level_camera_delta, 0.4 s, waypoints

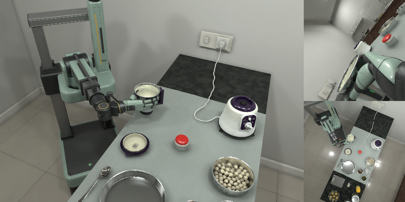R -16 772 1020, 50 -3 87, 87 1 -50, 96, tips 12 -9 123, 20 115 118, 2 111 124, -14 110 119. Camera 914, 1 63 78, 100 -2 0

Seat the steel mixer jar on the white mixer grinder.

R501495501500500499496t505552500i499471508m502475502r501496501
